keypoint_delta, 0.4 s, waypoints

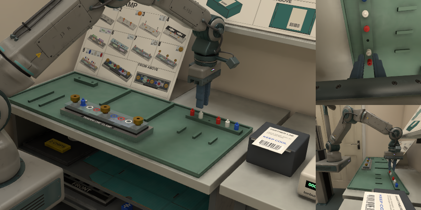R 152 552 1237, 1 100 0, -56 0 -83, 18. Camera 620, 2 42 91, 100 -4 0

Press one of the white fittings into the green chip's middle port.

R498508500501500500501500500
